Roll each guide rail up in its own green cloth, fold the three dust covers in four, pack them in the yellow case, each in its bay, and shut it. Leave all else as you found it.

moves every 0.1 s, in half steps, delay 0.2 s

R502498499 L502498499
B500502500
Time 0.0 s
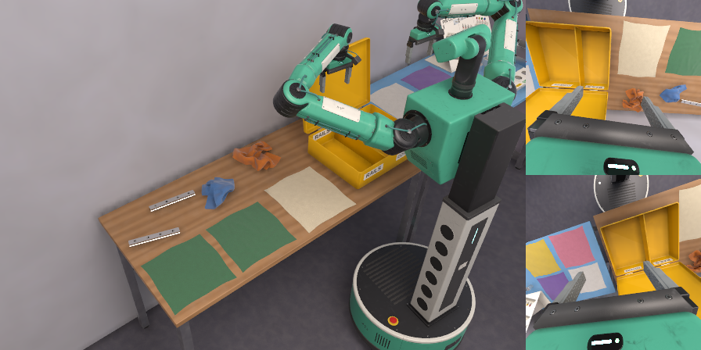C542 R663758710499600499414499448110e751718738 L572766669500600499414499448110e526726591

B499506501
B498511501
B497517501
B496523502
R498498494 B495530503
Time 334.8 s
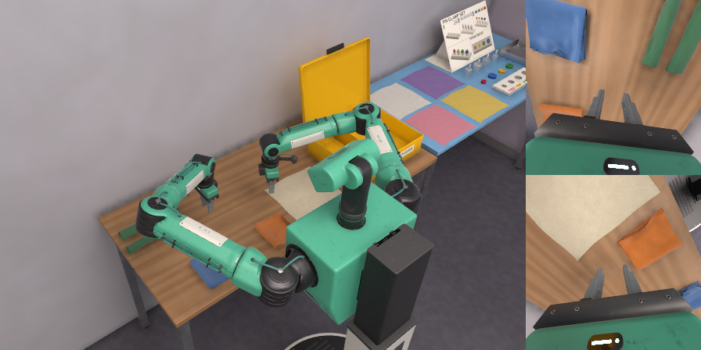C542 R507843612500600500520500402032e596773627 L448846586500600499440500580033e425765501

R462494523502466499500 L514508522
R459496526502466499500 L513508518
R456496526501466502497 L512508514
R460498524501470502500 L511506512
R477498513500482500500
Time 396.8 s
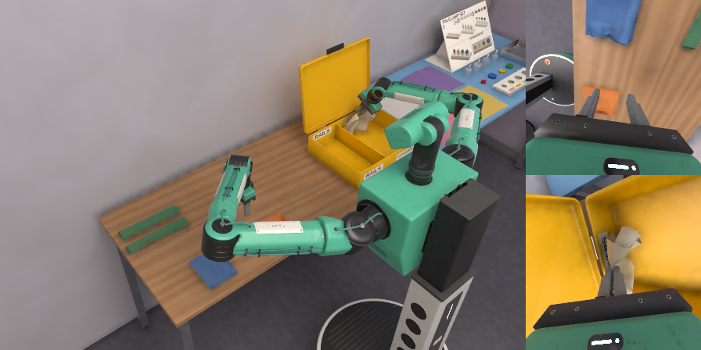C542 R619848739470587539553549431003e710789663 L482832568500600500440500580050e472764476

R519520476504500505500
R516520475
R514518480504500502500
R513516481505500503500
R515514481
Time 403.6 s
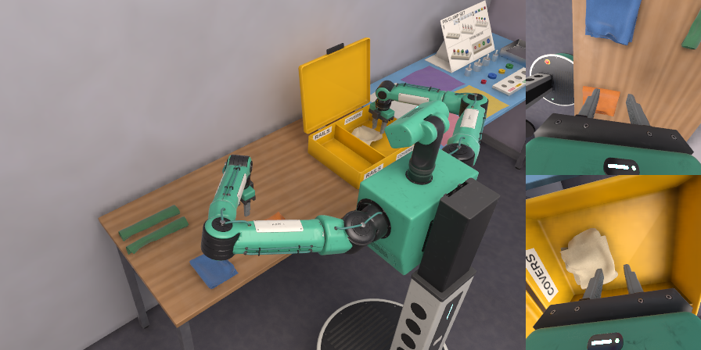C542 R635858717498600503560503420038e711788662 L482832568500600500440500580050e472763476

R492536509503500503500
R495534504
R498532501e490504504
R500530500
R500526500501500502497
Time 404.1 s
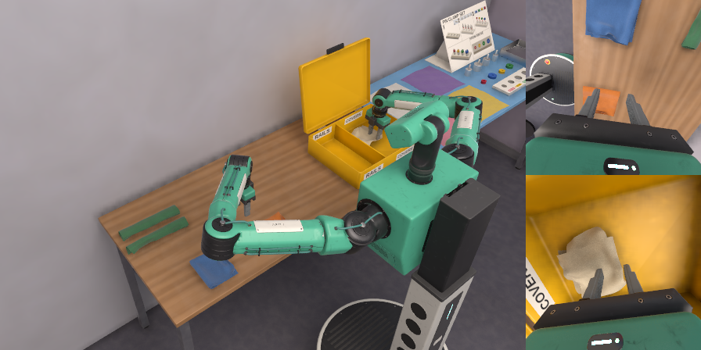C542 R633867720497600504560505420038e708792663 L482832568500600500440500580050e472763476

R502526499
R502524499
hold
R500502497
hold
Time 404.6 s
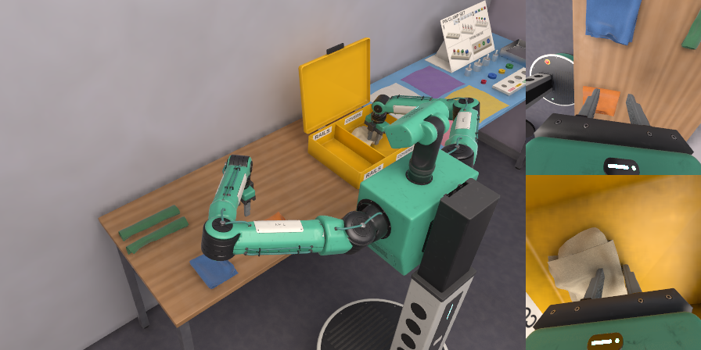C542 R633874720496600505560506420035e707794663 L482832568500600500440500580050e472763476

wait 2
R502502499
hold
R500502497
hold
R499502498
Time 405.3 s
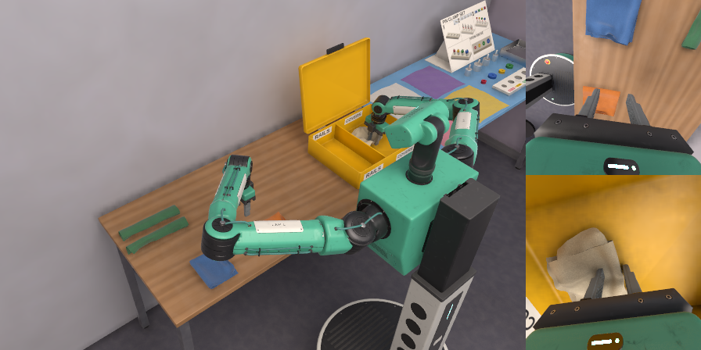C542 R633874720496600505560506420035e707794663 L482832568500600500440500580050e472763476

hold
R502502499
R502504499500500500493
R500504500
R498504501499500498490
R497504503
R497504503500500500490
R497504503500500500490
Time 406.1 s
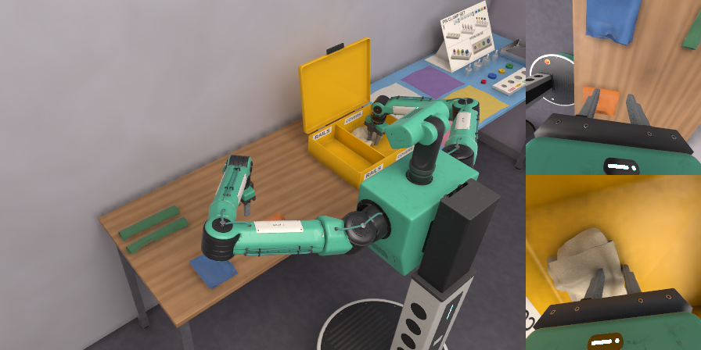C542 R633874720496600505560506420026e706794664 L482832568500600500440500580050e472763476

R497504503500500500493
R495504504
R497504505500498500494
R497504505
R495504504500500500495
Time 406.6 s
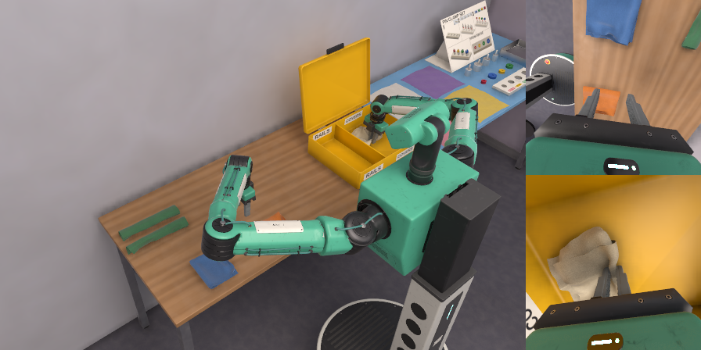C542 R632874721496600505560506420010e705794664 L482832568500600500440500580050e472763476

R495502504500500500495
R495504504500500500495
R497504503
R498502501
hold
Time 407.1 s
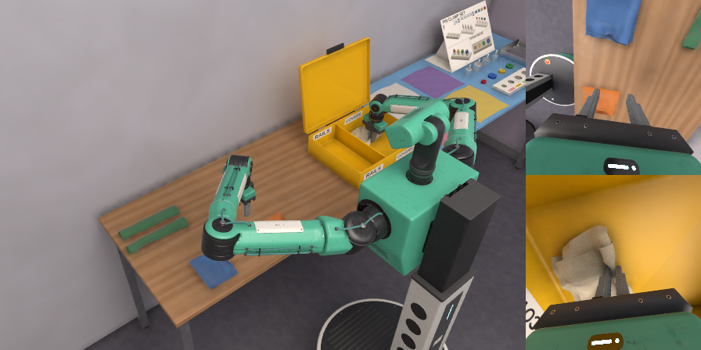C542 R631874722497600504560505420009e704795665 L482832568500600500440500580050e472763476

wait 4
R498494501503500503500
R497484503
R498476504504500502500
R498470504505500503500
R495466504507500505500
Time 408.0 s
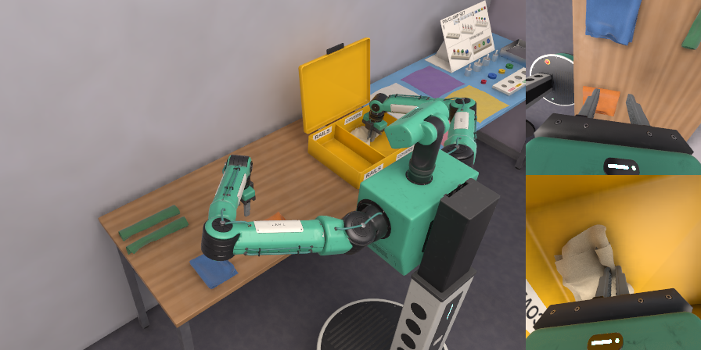C542 R631871723495600506560508420009e705794664 L482832568500600500440500580050e472763476

R495464507508500506500
R492464509508500506500
R489462512509500508500
R488460516509500508500
R488460516509500508500
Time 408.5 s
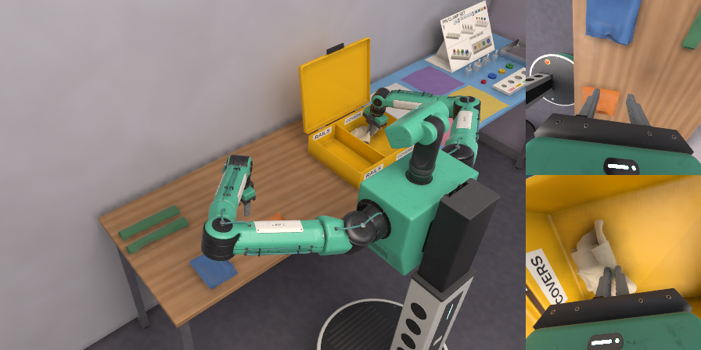C542 R629863725490599513559516421008e708791663 L482832568500600500440500580050e472763476

R488460516509500508500
R488460516511500506500e498486501
R488462516511500506500
R486464518511500509500
R486464518511500509500
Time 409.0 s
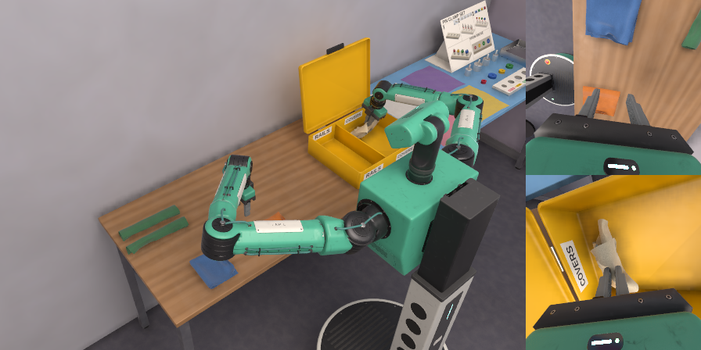C542 R625852730484596522558527423008e709788663 L482832568500600500440500580050e472763476

R485464519512500508500
R485464519512500508500
R485464519511500509500
R483464520512500511500
R483468520512500508500
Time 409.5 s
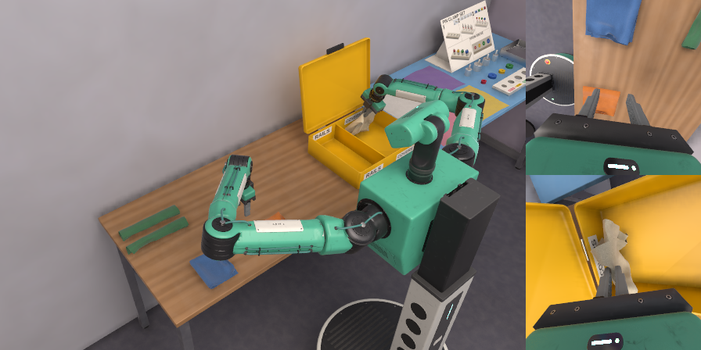C542 R621843736476592532555540427007e709787663 L482832568500600500440500580050e472763476

R489480512507500505500
hold
hold
hold
hold
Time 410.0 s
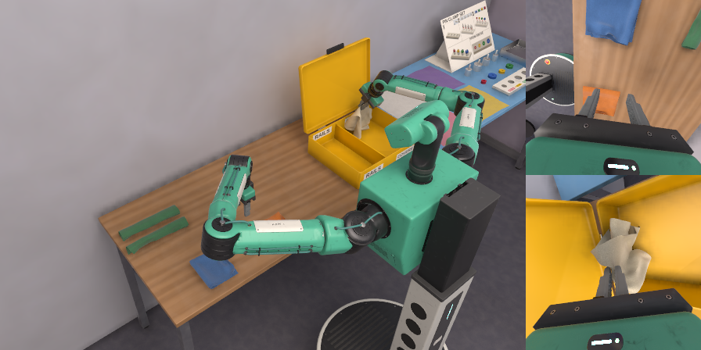C542 R618838740472588538553547429007e708787663 L482832568500600500440500580050e472763476

hold
hold
hold
hold
hold
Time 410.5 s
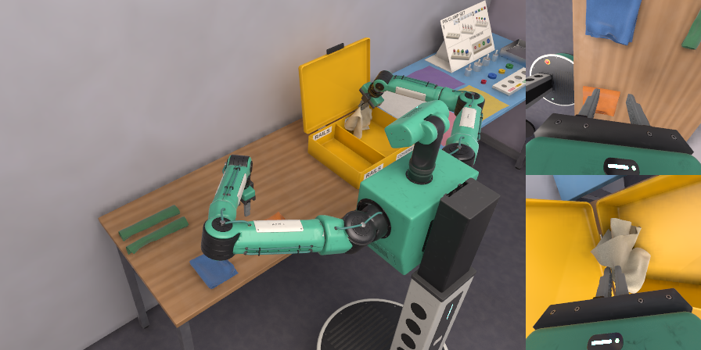C542 R618838740472588538553547429007e708787663 L482832568500600500440500580050e472763476

R502496499
R503496497
R508498491
R517500483
R521500479
R523502477
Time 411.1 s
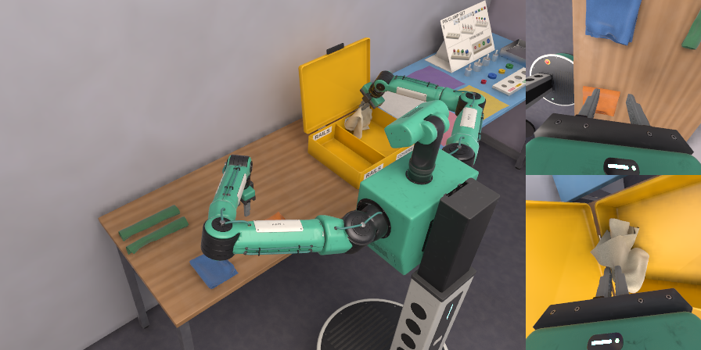C542 R620838738472588538553547429007e711787662 L482832568500600500440500580050e472763476

R521504476
R520504477
R519506476
R519506473
R519508473499500498500
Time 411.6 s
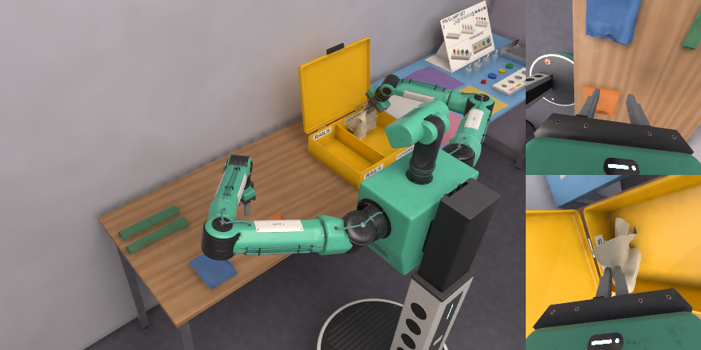C542 R626840731472588538553547429007e718787658 L482832568500600500440500580050e472763476

R519510476
R517512474499498498500
R519514473
R520514474499500498500e512496492
R519514476496500498500e512494492 Le498506504
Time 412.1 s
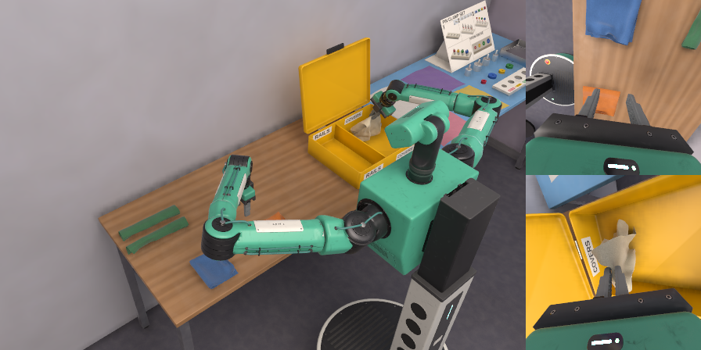C542 R631844725473589537554546429007e724787655 L482832568500600500440500580050e472763476

R519516476496500498500
R519520473496500495500
R519520473496500495500
R519520476496500498500
R519522476495500497500
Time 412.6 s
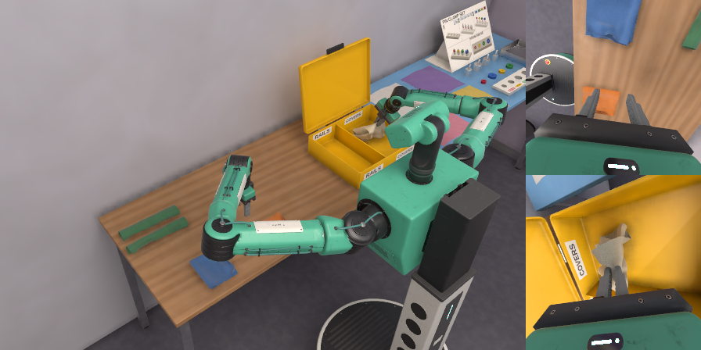C542 R636849719475591534555542428007e728786652 L482832568500600500440500580050e472764476

R519522473493500495500
R519522473492500494500
R520522474491500492500
R519522476492500494500
R517522474492500494500
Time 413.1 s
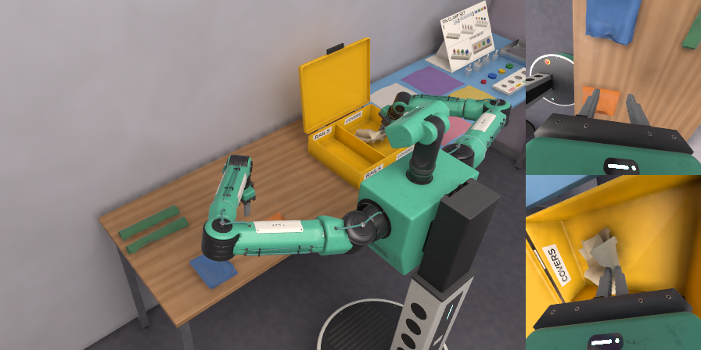C542 R641855712480594528556534425007e730787650 L482832568500600500440500580050e472764476

R517520474491500492500
R517518477491500492500
R516516478491500492500
R516516478491500492500
R516516478491500492500
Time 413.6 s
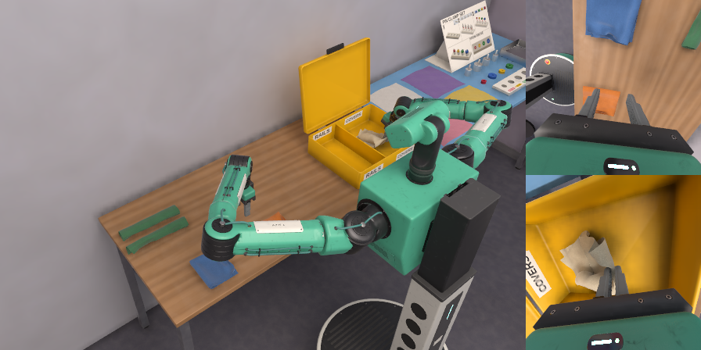C542 R646862705487597518559523422007e731787649 L482832568500600500440500580050e472764476

R517516477491500492500
R517516477492500494500
R517516477493500495500
R517516474493500495500
R517514474492500494500
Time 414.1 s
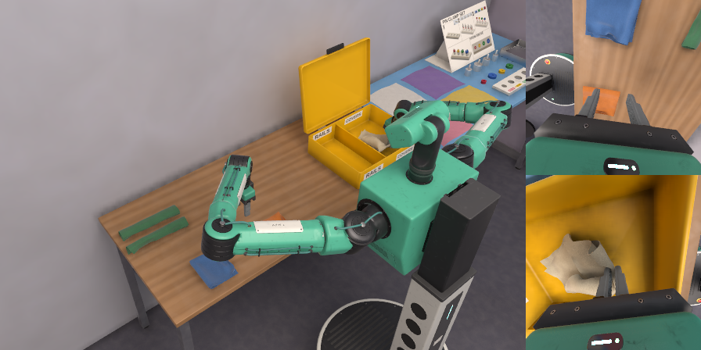C542 R650866700492599511560514421007e732788649 L482832568500600500440500580050e472764476

R511508485
R505502493
hold
R502498499
hold
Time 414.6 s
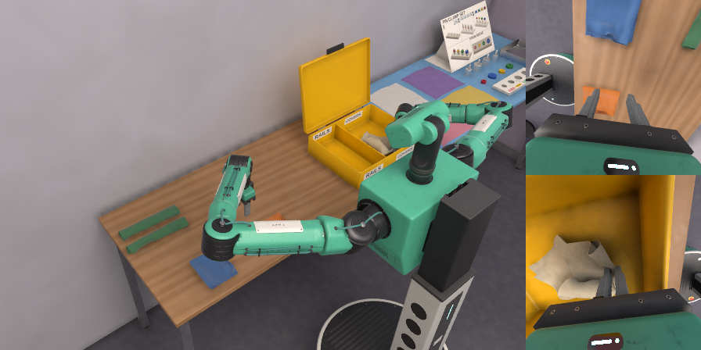C542 R652869697495600508560509420007e732788648 L482832568500600500440500580050e472764476

hold
R492478507497500500500
R485456516495500497500
R482446519496500495500
R483448517496500495500e477490520
R485448516495500497500
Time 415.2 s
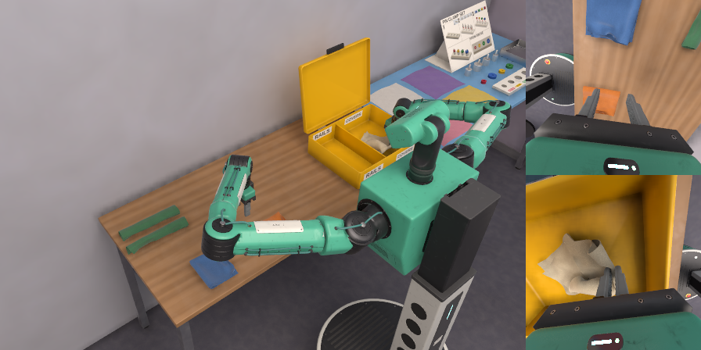C542 R650861700497600505560506420007e730788650 L482832568500600500440500580050e472764476

R483446515495500497500
R484446512496500495500
R487444509496500495500
R487442509
R488440508
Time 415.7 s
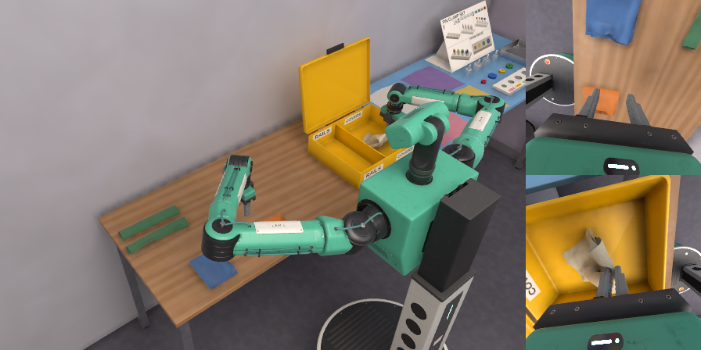C542 R645847704500600500560500420007e724785655 L482832568500600500440500580050e472764476

R488438508
R485436508
R484434506
R486434505e482482510
R487434503e481480512
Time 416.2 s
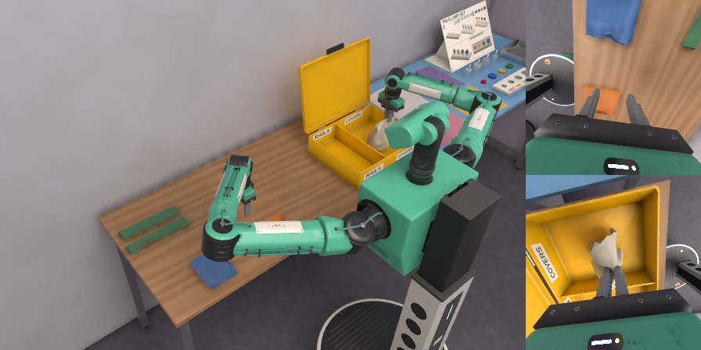C542 R641830706500600500560500420007e720782657 L482832568500600500440500580050e472764476

R486434502e477482513
R486438499e478484511
R486440499e480482510
R488444495
R486448491
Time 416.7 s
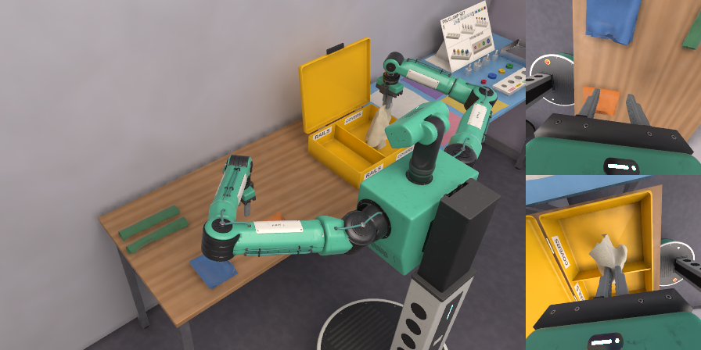C542 R637812707500600500560500420007e715777660 L482832568500600500440500580050e472764476

R484452488
R480452483
R476454476
R469454471
R464454465
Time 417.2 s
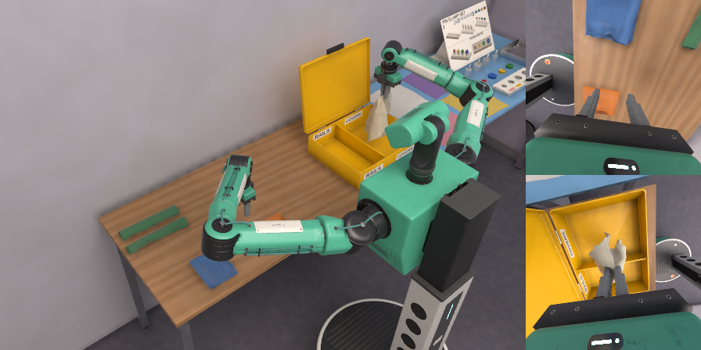C542 R632799704500600500560500420007e710773662 L482832568500600500440500580050e472764476

R460456461
R456458459e471466507
R455462457e474448501
R453466456e470452502
R453472456e467468505
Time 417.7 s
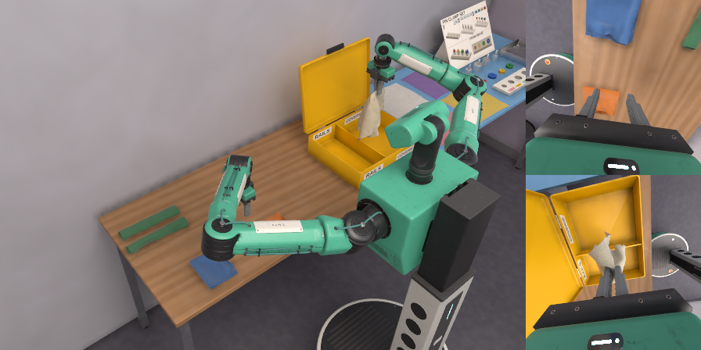C542 R619787692500600500560500420007e703764664 L482832568500600500440500580050e472764476

R455482457
R456488459
R457494460
R457496460
R457498460
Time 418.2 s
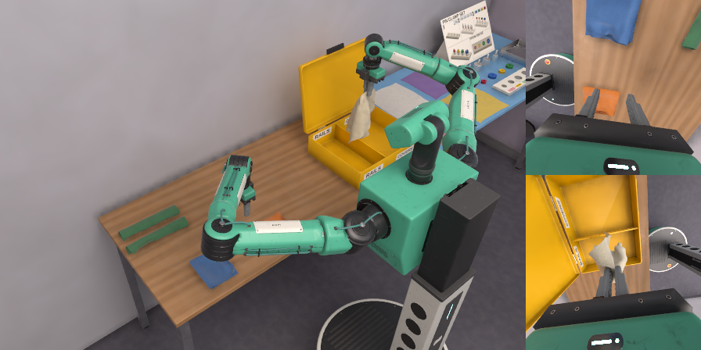C542 R607783682501600500560499420007e693759666 L482832568500600500440500580050e472764476

R459498459e464486505
R459498459
R456498459
R457500460
R456500459
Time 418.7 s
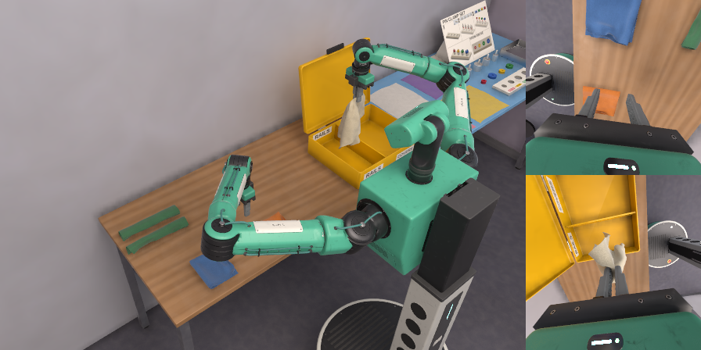C542 R595783671501600500560499420007e683756667 L482832568500600500440500580050e472764476

R455500457500500503500e456488501
R455500457e456484499
R457498458
R457500458
R455500457
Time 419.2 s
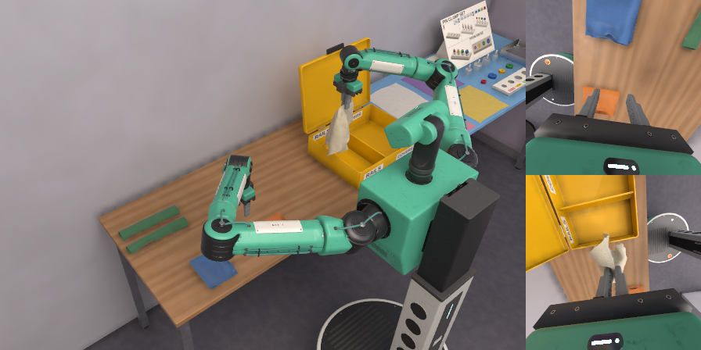C542 R582784660500600500560500420007e671752667 L482832568500600500440500580050e472764476

R453502456
R453502456
R453502456e444488491
R453502456
R453502456
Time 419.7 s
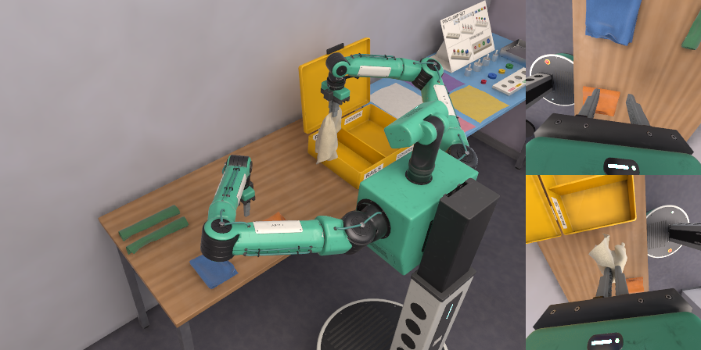C542 R568785648500600499560500420007e657750666 L482832568500600500440500580050e472764476

R452504454
R455504457
R475502474
R495500491
hold
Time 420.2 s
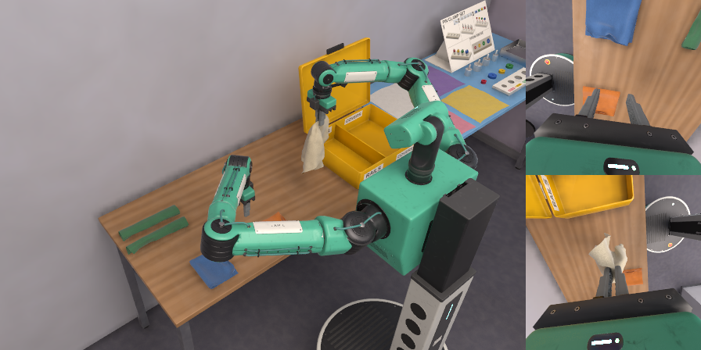C542 R556786637500600500560499420007e643749663 L481833568501600500440500580050e472764476

R506498500
hold
hold
hold
hold
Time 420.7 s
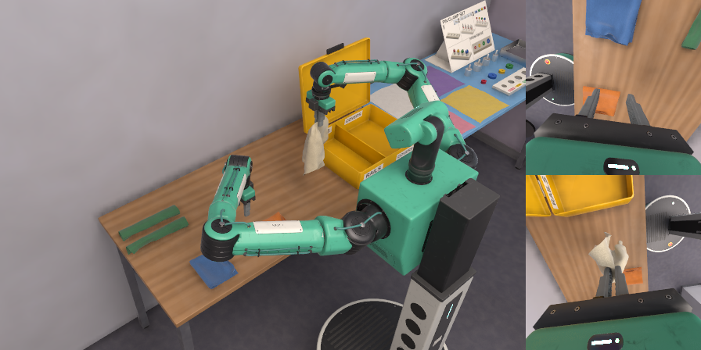C542 R556786637500600499560500420007e643749663 L482832568500600500440500580050e472764476

R506498500
hold
hold
hold
hold
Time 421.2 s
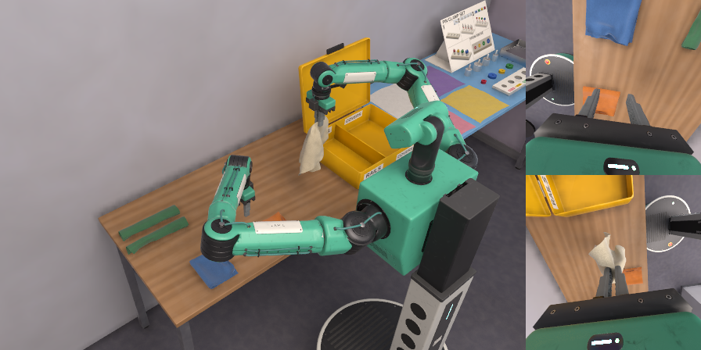C542 R556786637500600499560500420007e644749663 L482832568500600500440500580050e472764476

hold
hold
hold
hold
hold
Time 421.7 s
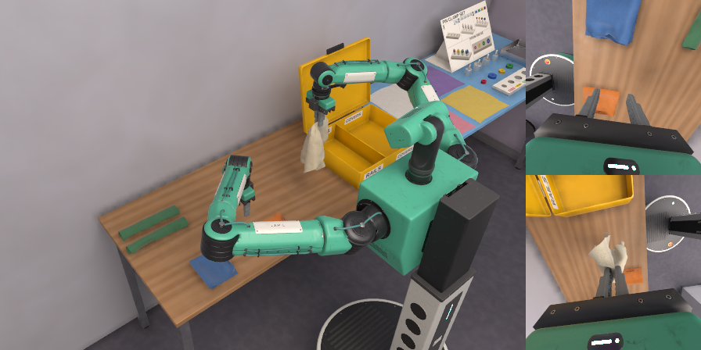C542 R556786637500600499560500420007e644749663 L482832568500600500440500580050e472764476

hold
hold
hold
hold
hold
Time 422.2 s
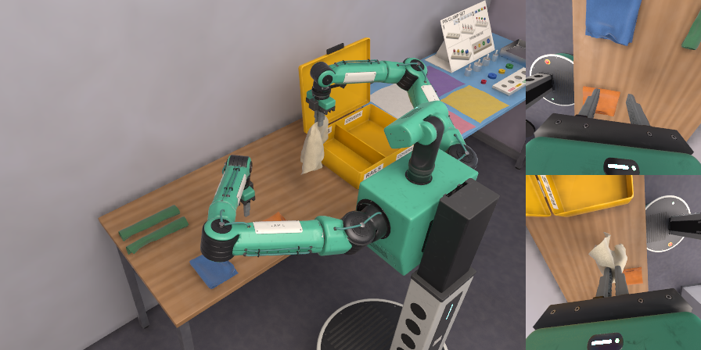C542 R556786637500600499560500420007e644749663 L482832568500600500440500580050e472764476

hold
hold
hold
hold
hold
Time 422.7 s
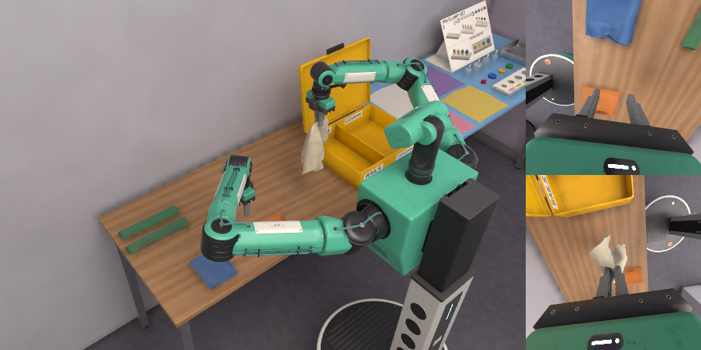C542 R556786637500600499560500420007e644749663 L482832568500600500440500580050e472764476

hold
hold
hold
hold
hold
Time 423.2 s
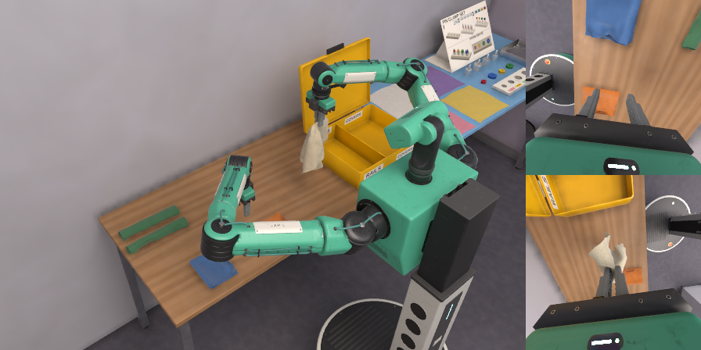C542 R556786637500600499560500420007e644749663 L482832568500600500440500580050e472764476

hold
hold
hold
hold
hold
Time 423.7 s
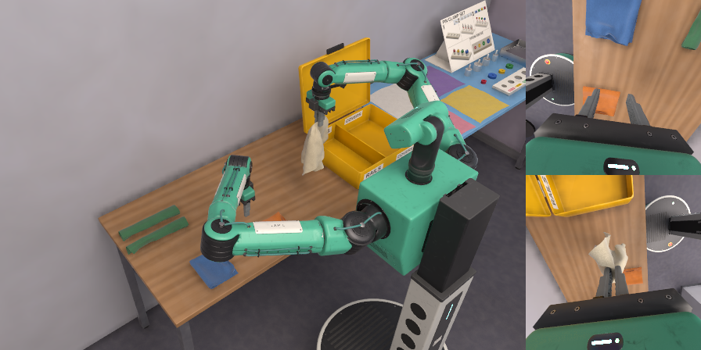C542 R556786637500600499560500420007e644749663 L482832568500600500440500580050e472764476

hold
hold
hold
hold
R503498500500504500500
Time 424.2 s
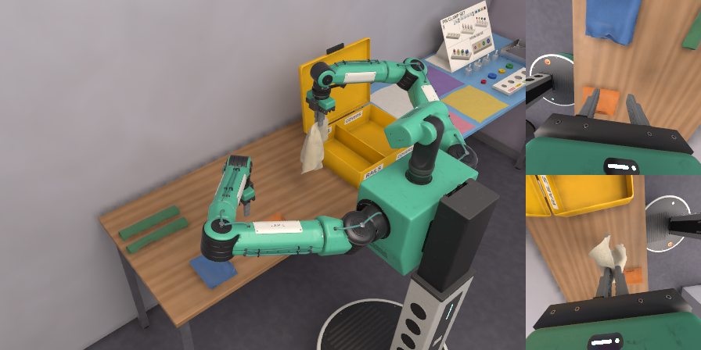C542 R556786637500600499560500420007e644749663 L482832568500600500440500580050e472764476

R503500500500514500500e500492497 L507494505503500495500
R503500500500526500500 L509490511508498491497
R501498502501532502500 L508488512509498489500
R501498502501532502500 L509488511509500486500
R501498502500532500500 L511490512509500486500
R501498502500534500500 L512490514511500488500
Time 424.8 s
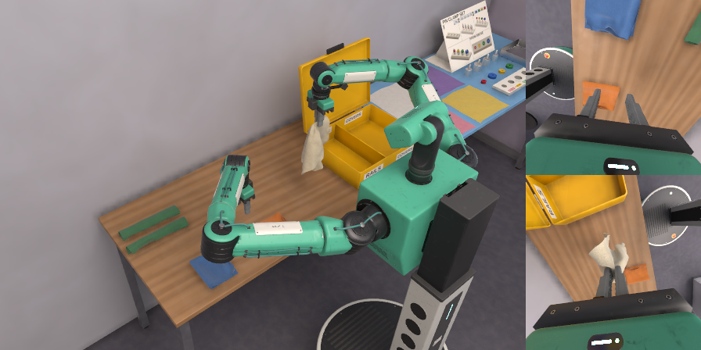C542 R556786638500600500543500410005e644747663 L483831570508600506440500580047e472765474

R501498502500534500500 L512490514511500488500
R503498500500532500500 L513488515511500488496
R503498500500532500490e499490496 L513488515508500488500
R503500503500532500500 L515490514508500488500
R503500503501532502500 L515490514511500488500
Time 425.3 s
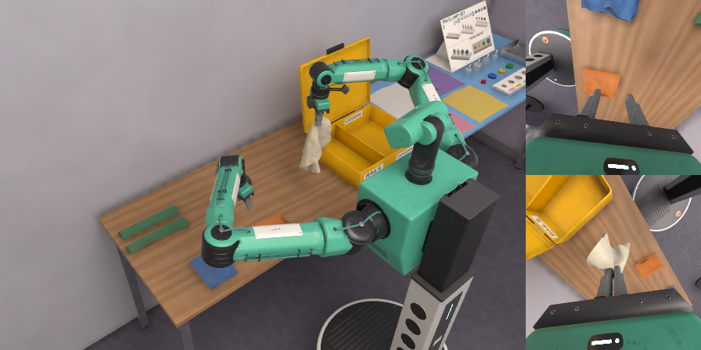C542 R555786638500600500512500401004e644745662 L485828574520597515440500580043e472767473

R501498502501532502500 L515488517511500488500
R501498502500532500500 L515488517511500488500
R501498502500532500500 L516490515509500486497
R501498502500534500500e499490496 L516490515508500488500
R501498502500534500500 L516488515509500489500
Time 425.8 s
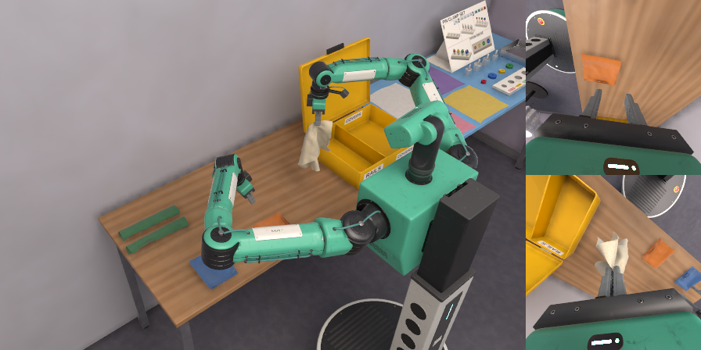C542 R555786639500600500481500402002e644743661 L489826578531592524440500580042e472769473

R501498502501532502500 L517488517511500488500
R501498502501532502500 L517490517509500486500
R501498502500532500500 L517488520509500486500
R501498502498532501500 L519488521511500488497
R504498502498532501500e500490494 L520490520511500488500e498500510
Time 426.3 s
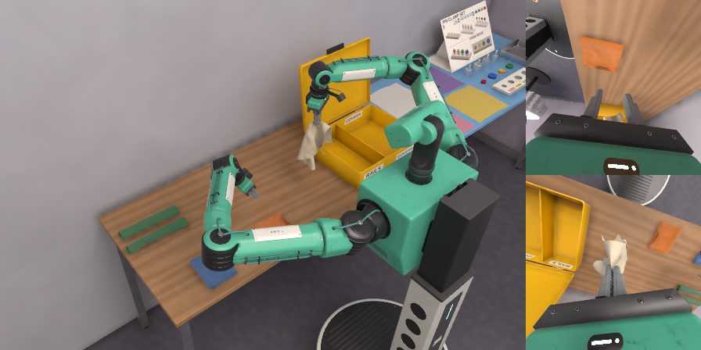C542 R554786640500600501451501413002e644741660 L493824583542585531440501580040e471770473

R504498502500532500500 L523488520511500488500
R501498502501534502500 L523488520509500489500
R501498502501534502500 L524490521508500488500
R501500502500532500500 L523488523509500486500
R501498502500532500500 L523488523511500488500
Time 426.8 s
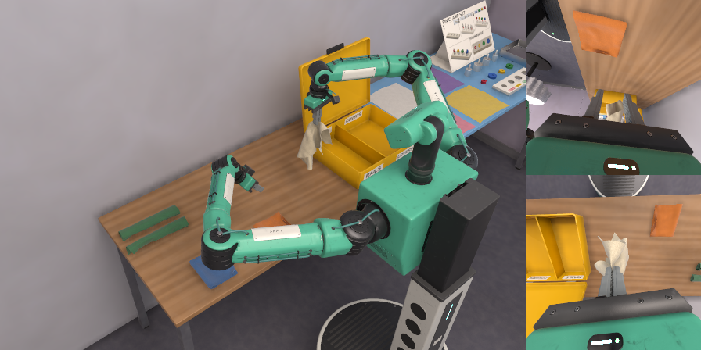C542 R554786640500600500426500433002e645738659 L498821589551576539440500580037e471771475

R501498502500532500500 L524490521511500488497
R501498502500532500500 L524490521509500486500
R503498503501532502500e498490494 L523490523509500486500
R503498503501532502500 L521492521511500488500
R503498500500532500500 L523490520511500488500
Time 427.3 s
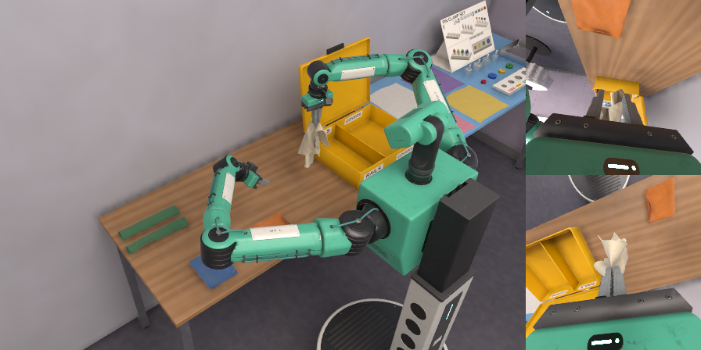C542 R553786641500600500409501458002e645736658 L504819596561565545440500580034e470774478

R501498502500534500500 L524490519509500486500e498506515
R503498503501534502500e499492496 L522494518508498488500
R503498503500532503500 L522494518508500491500
R501498502498532501500 L523492517509500489500
R501500502500532500500 L522494518509500489500
